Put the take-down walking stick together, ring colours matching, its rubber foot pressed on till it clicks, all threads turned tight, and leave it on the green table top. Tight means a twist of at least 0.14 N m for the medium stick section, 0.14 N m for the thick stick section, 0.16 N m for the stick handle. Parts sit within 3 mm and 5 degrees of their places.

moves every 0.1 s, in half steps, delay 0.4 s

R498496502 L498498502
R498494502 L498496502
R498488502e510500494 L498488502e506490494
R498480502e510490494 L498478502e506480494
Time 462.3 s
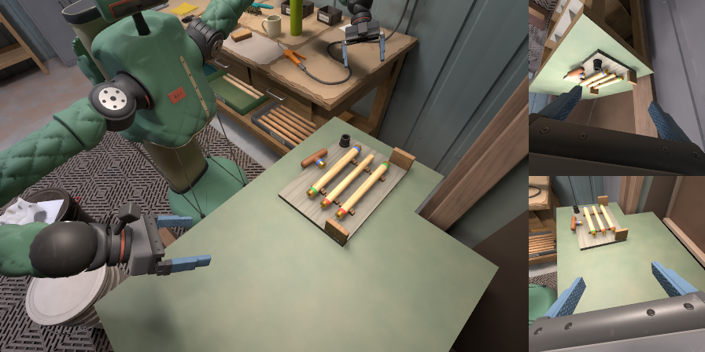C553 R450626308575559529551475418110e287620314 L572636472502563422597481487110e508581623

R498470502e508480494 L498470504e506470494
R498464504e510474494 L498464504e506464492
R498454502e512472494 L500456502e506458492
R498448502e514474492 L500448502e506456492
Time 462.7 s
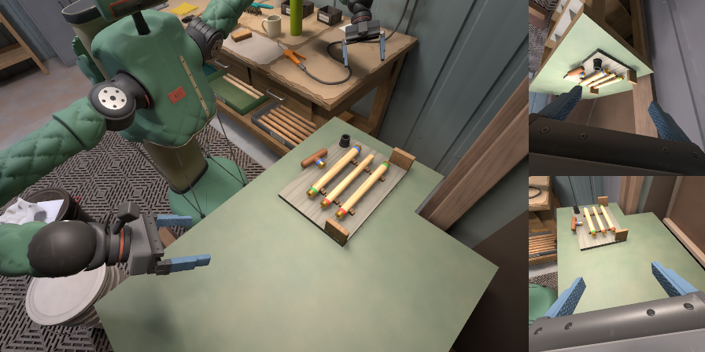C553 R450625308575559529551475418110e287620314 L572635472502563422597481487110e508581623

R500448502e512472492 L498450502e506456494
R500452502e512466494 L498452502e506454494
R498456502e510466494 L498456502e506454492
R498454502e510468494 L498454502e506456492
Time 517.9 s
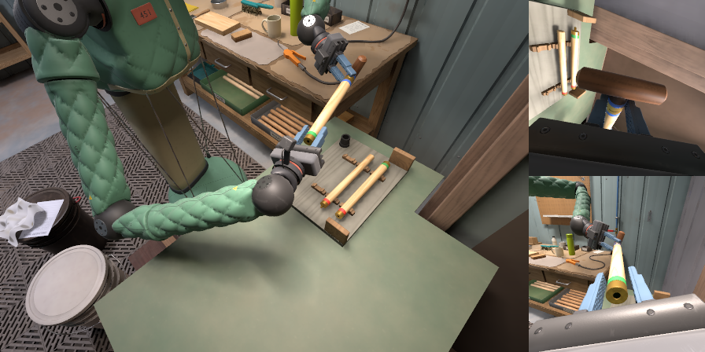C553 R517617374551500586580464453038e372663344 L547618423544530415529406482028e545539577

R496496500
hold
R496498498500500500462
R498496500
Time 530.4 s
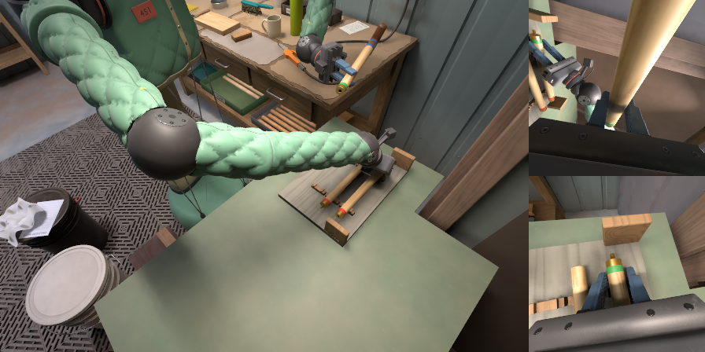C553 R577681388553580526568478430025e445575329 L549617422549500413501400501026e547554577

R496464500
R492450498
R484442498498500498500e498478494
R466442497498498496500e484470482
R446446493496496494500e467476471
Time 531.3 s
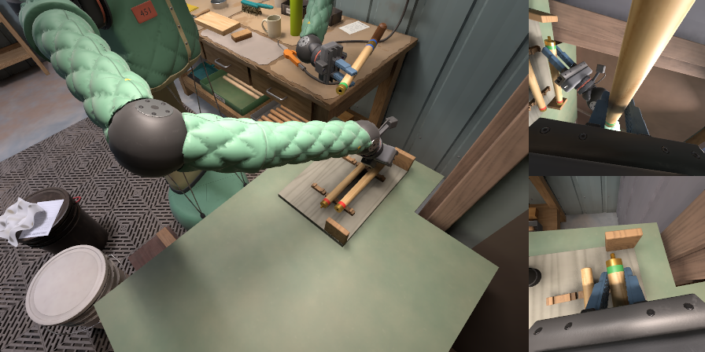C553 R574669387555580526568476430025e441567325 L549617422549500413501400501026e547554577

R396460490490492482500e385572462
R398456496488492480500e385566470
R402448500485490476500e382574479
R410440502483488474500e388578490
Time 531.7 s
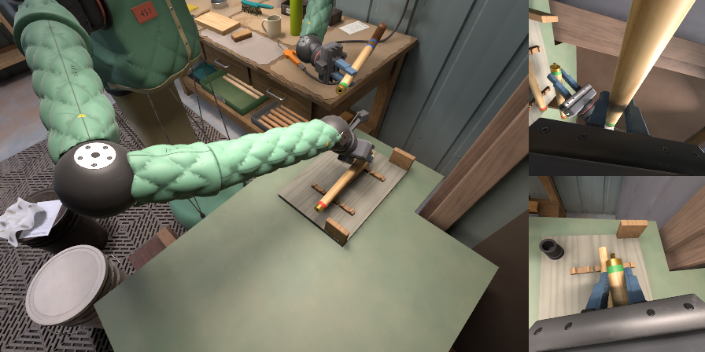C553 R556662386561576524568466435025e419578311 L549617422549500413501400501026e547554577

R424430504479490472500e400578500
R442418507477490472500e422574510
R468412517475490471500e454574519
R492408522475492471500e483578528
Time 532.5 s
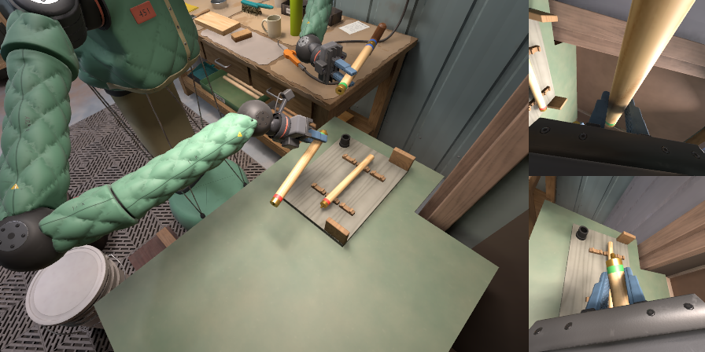C553 R523636385581557517558430458025e374608305 L548617422549500413501400500026e547554577

R531478543e561518525
R519490536e544514519
R508496522e526508511
Re512502504
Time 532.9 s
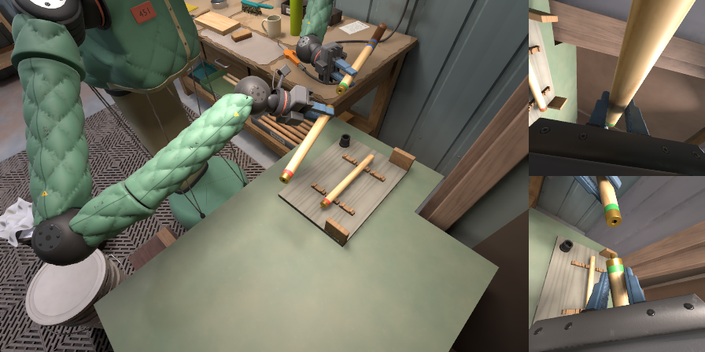C553 R528620392588546513547417470025e380621312 L549617422549500413501400501026e547554577

hold
hold
R498494504496500500500
R500492508496498502500
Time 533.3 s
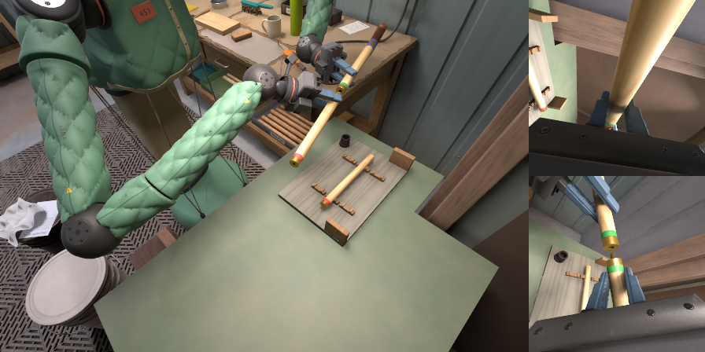C553 R533618399589544513546415472025e389624316 L549617422549500413501400501026e547554577

R500492510496498502500
R502496510
R502496510
R502496508
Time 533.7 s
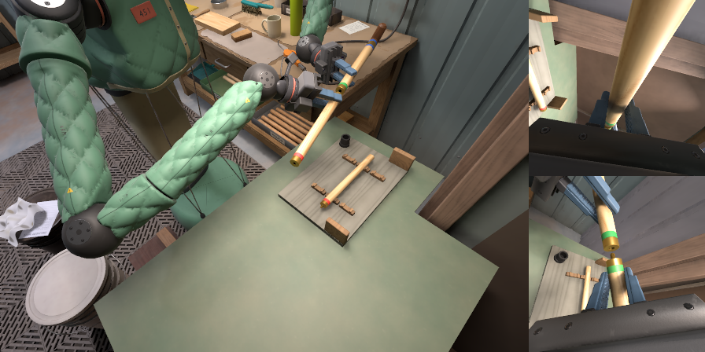C553 R534618400589544512546415473025e390624316 L549617422549500413501400501026e547554577

R500496506
R500498506502500502500
R498498504508500514500
R498498502517500528500e530468491
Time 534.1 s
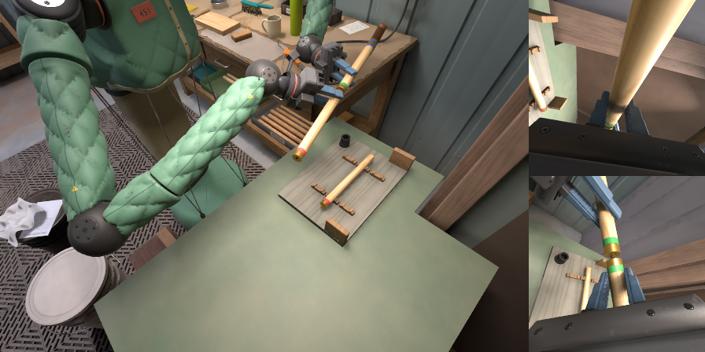C553 R535617402588545512547415474025e392624317 L549617422549500413501400501026e547554577

R496498502521500534500
R496500502521500536500
R494498504521500536500e534470497
R494498504521500536500
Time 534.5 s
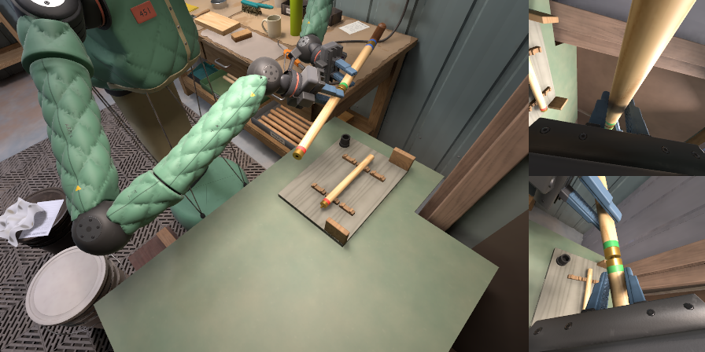C553 R535617403587548513550418472025e394623317 L549617422549500413501400500026e547554577

R494498504521500536500
R494498504521500536500
R494498504521500536500e534484507
R494498504521500536500
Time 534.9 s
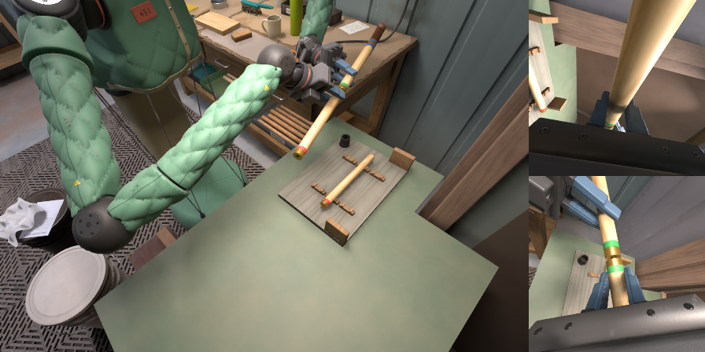C553 R535618403573565522568437461025e400616315 L549617422549500413501400501026e547555577

R494498504521500536500
R494498504521500536500
R494496504521500536500
R494496504521500536500
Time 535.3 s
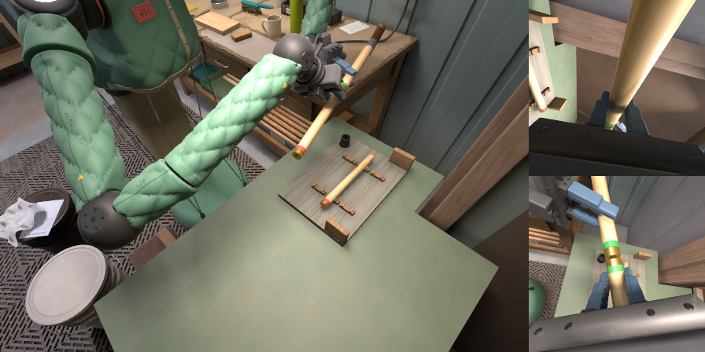C553 R534618403554578532580463453025e406612316 L549617422550500413501400501026e547554577

R494496504521500536500
R494498504521500534500
R494496504521500536500e534502519
R494496504523500536500
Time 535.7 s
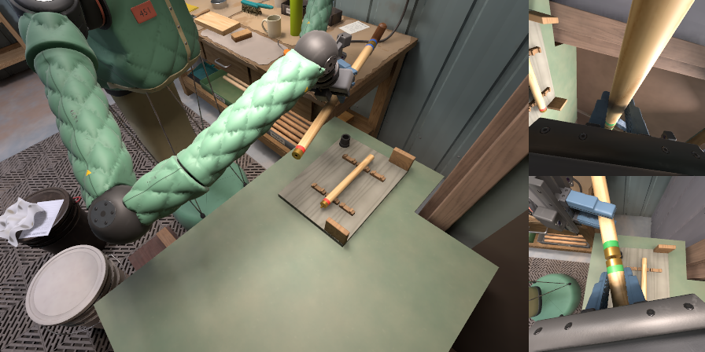C553 R534618404534583544586492449025e412610318 L549617422550500413501400500026e547554577

R496496504521498536500
R496496504521498536500
R494496504521500536500
R494496504521500532500
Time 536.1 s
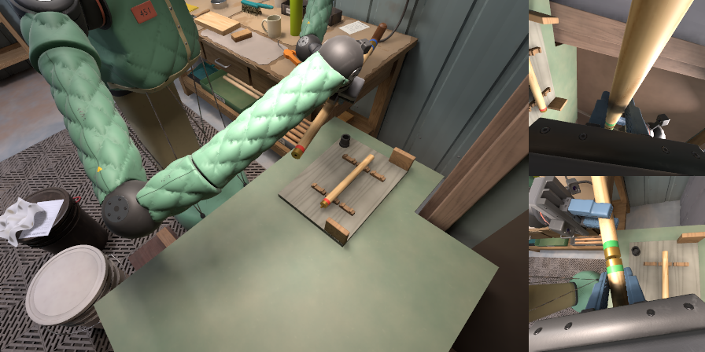C553 R533618404513581557584522450025e417611321 L549617422550500413501400500026e547554577

R496496502512500520500
R496496502 L494496498500502498500
L494496498
hold
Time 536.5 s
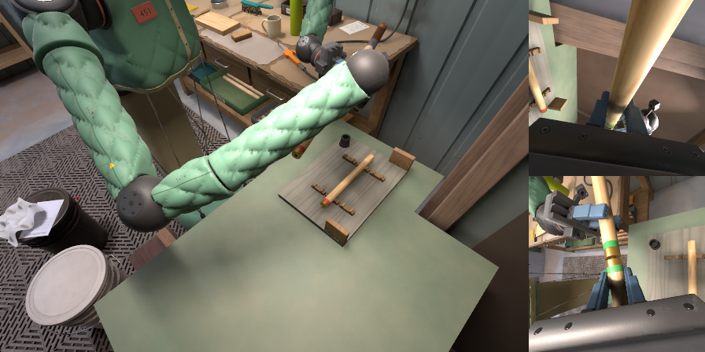C553 R533618404493573568574550455025e422612324 L549617422550500413501400500026e547554577

R496498502502500500533
hold
hold
R498496500
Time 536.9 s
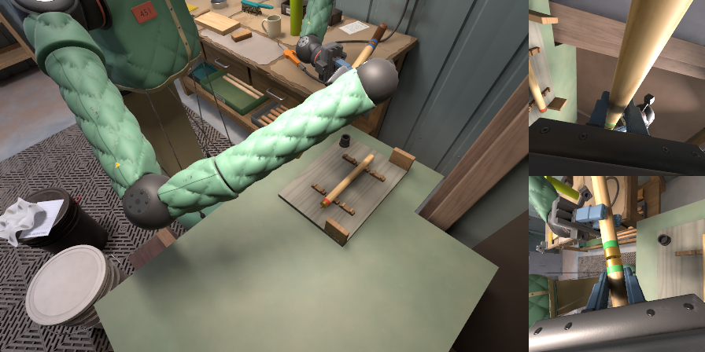C553 R533618404487568572569558458025e424613326 L549617422550500413501400501026e547554577

R496496496
R484496478502500498500
R471496455502502498500
R458494431504504498500
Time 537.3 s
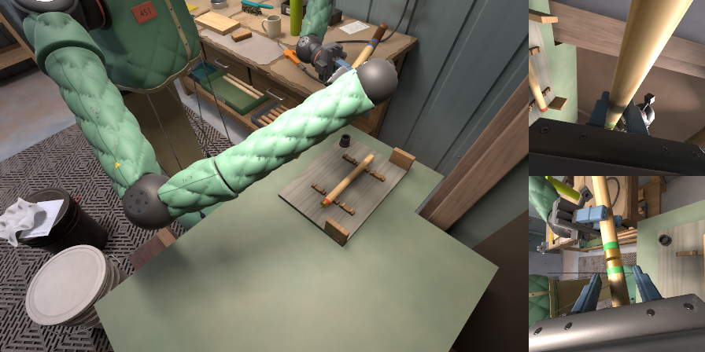C553 R533618405487568573569559458058e424613326 L549617422549500413501400500026e547554577

R450492415504504498500 L496494498
R444494409506504498500
R446494411506504498500
R448496413506506496500
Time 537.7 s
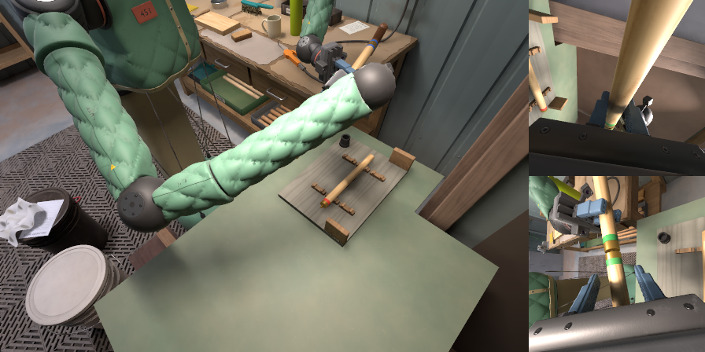C553 R530618400488567573569559458058e420613324 L549617422549500413501400500026e547554577

R452494419508506496500
R463496441512510494500
R473494459518514490500
R483498476522518488500e448526497
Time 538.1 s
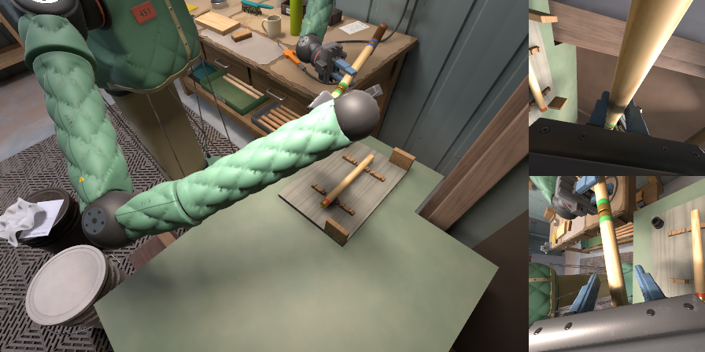C553 R520617382491564576569559458058e405614316 L548617422549500413501400500026e547554577

R490498488524522485500
R492496492526522483500
R492496492526522483500
R494498490528522485500
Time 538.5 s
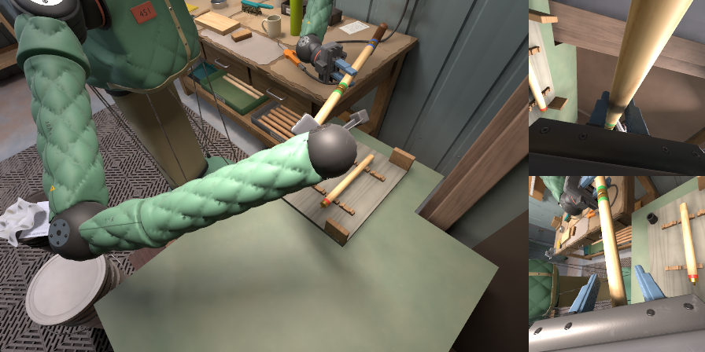C553 R512616369500558582569559458058e390615311 L549617422549500413501400500026e547554577

R494496490528522485500
R494496490528522483500
R492496490526522483500
R492498490526524483500
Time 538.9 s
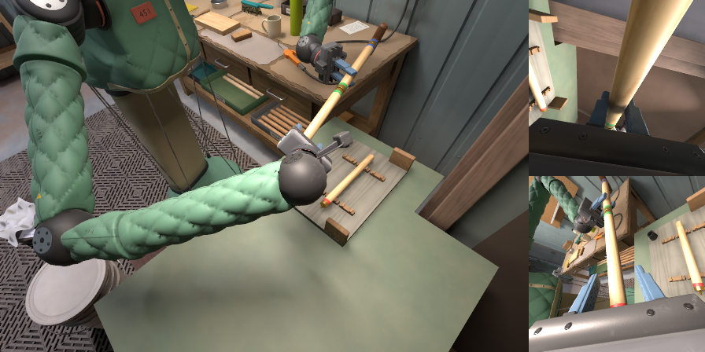C553 R511616366519541589569559458058e377622312 L549617422549500413501400500026e547554577

R492496490526522485500
R492496490522518488500
R494496492512514484500
R496496496487506454500
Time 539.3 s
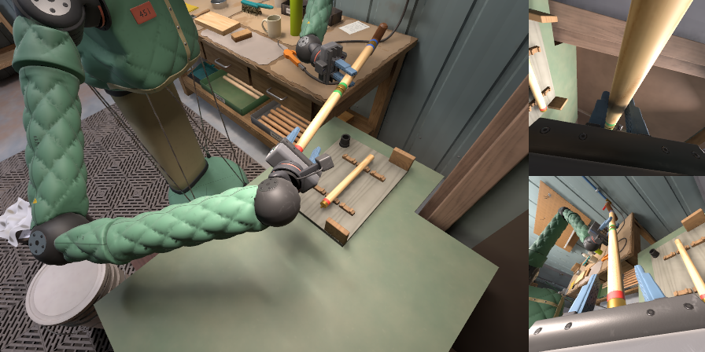C553 R510616364537521590569559458058e365631316 L549617421549500413501400500026e547554577

R498496500460500421500
R500498504446498403500
R500496504442498401500
R498498502442500403500
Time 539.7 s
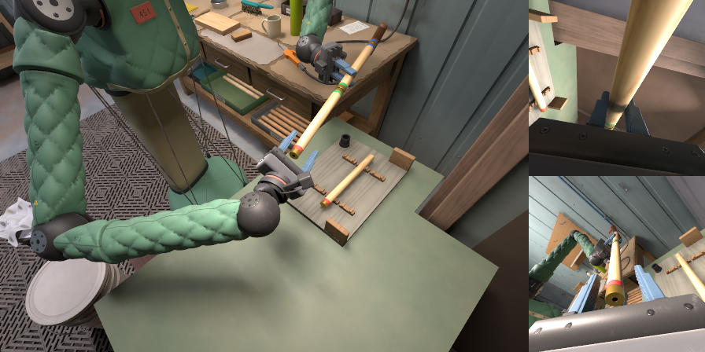C553 R508615361550504586569558457058e357639321 L548617422549500413501400500026e547554577

R498496502442500403500
R498498502442498403500
R498496502440498401500
R498498502442498403500
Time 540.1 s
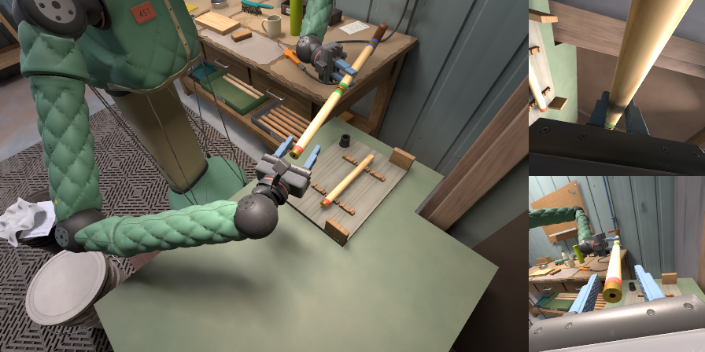C553 R508616361551501586585490449058e360651331 L549617421549500413501400500026e547554577

R498498502442498403500
R498496502442498401500
R498496502442498401500
R498498500442498405500
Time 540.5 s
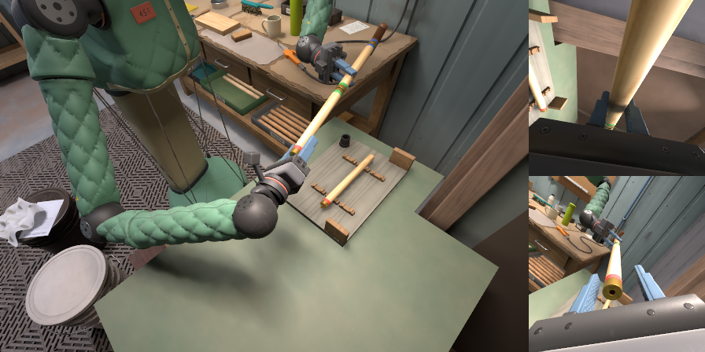C553 R508615361552501586552420470058e365661341 L549617422549500413501400500026e547554577

R498498500442498403500
R496496500442498403500
R498498502442498403500
R498496500442498401500
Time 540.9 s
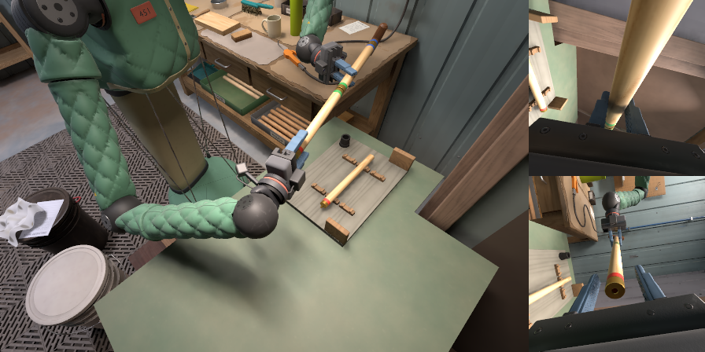C553 R508615361551501586484402510058e372668351 L549617422549500413501400500026e547554577

R498496500442498401500
R496496500442500401500
R496498500442500403500
R496498500442498403500
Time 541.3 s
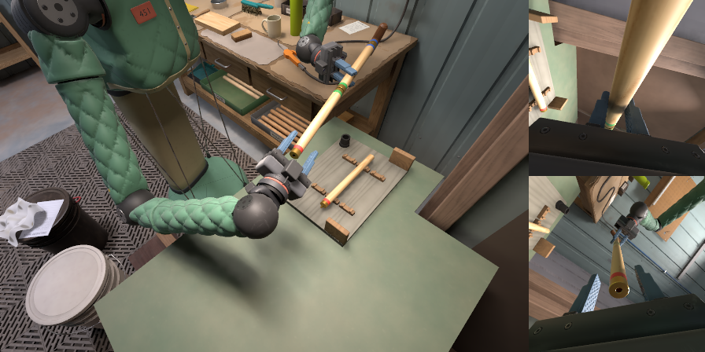C553 R508615361551501586428447544058e378672360 L549617422549500413501400500026e547554577

R498496500442498403500
R498496500442498403500
R498498500442498401500
R498498500442498401500
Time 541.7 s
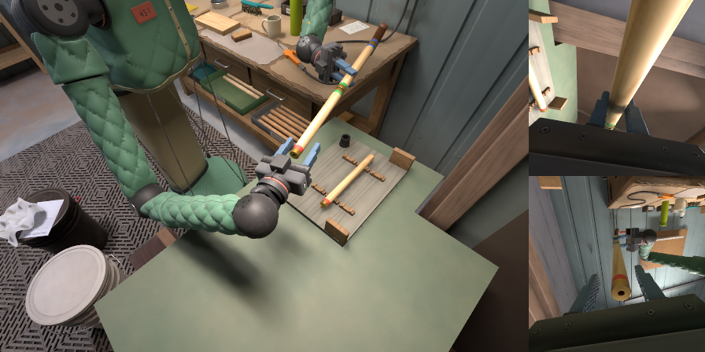C553 R508616361551501586417526549058e383676367 L549617422549500413501400500026e547554577

R498498500442500401500
R496496498442500401500
R496498500446498409500
R496498500465498441500
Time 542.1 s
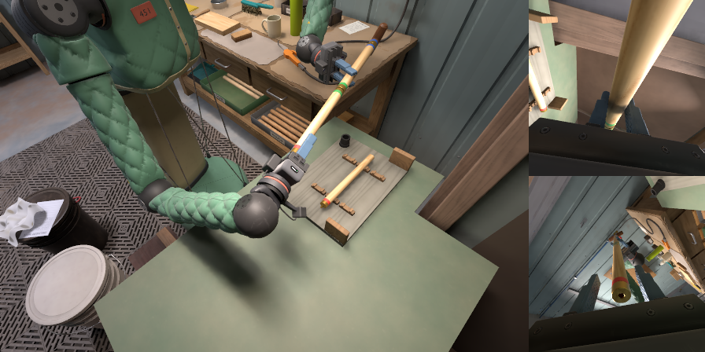C553 R508615361551502586459589522058e388677373 L549617422549500413501400500026e547554577

R498498498488500478500
R496496498498500496500
R496496500
R496496500500500500484
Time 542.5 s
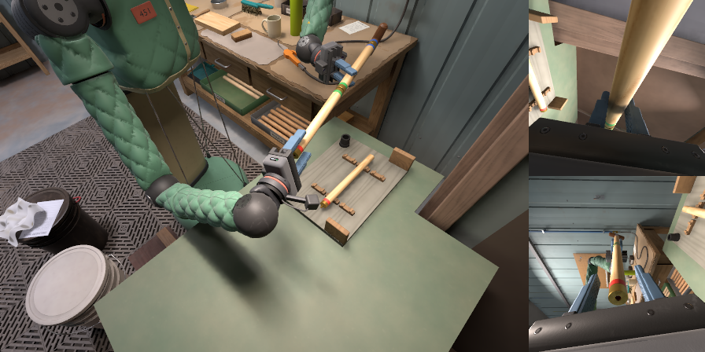C553 R508615362551502586527595482058e392678378 L549617422549500413501400500026e547554577

R494498500500502500500
R490498498502502500460
R490498498502502500460
R494496500500502498477
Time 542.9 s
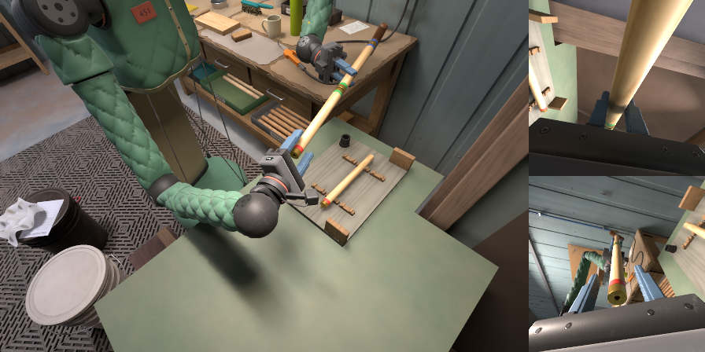C553 R508615361551502586536590476058e392678378 L549617422549500413501400500026e547554577

hold
R498498498504500506500
R498498498525500537500
R496498498546502571500e496494486
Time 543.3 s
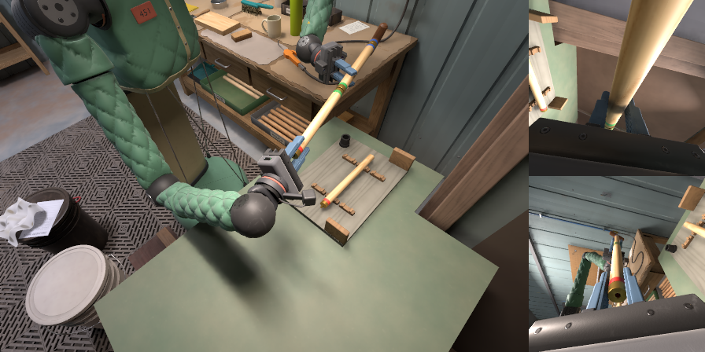C553 R507615361552501585536590477023e391679379 L549617422549500413501400500026e547554577

R494496498556502589500
R496496498556502591500
R496496500558502593500
R496498500558502595500
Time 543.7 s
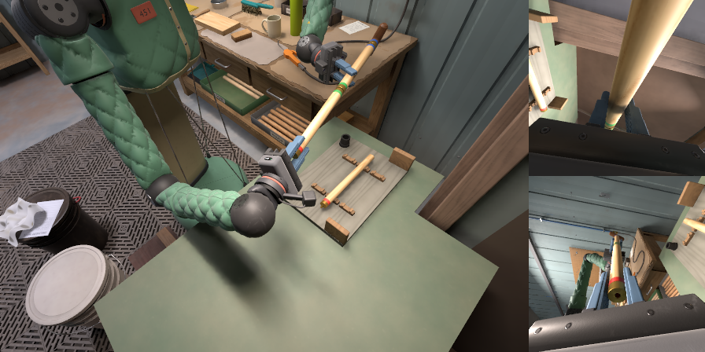C553 R508616362552501585526595482023e390679378 L549617422549500413501400500026e547554577

R496498498556500593500
R498498498558500595500e489488472
R496498498558500593500
R496496500556500593500
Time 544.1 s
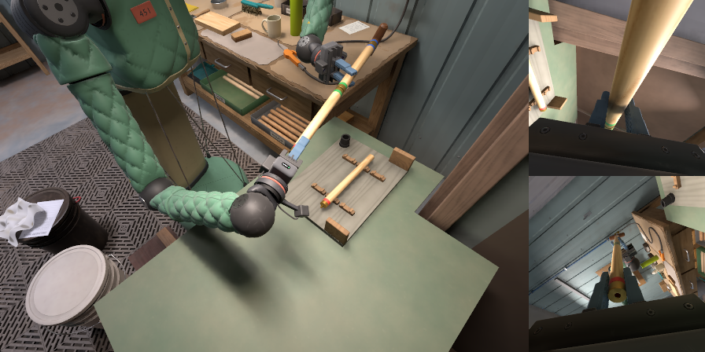C553 R507615362553501585462590522023e386678374 L549617422548500413501400501026e547554577

R496496500558500593500
R496496498558500593500
R496498498558500595500
R496498498556500593500
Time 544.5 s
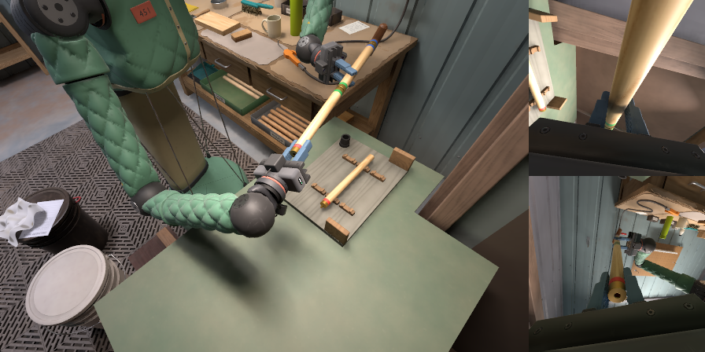C553 R508616362553501585419532550023e382676368 L549617422549500413501400501026e547555577

R496498500556500593500
R496498500556500591500
R496496500556500593500
R496496498558500593500
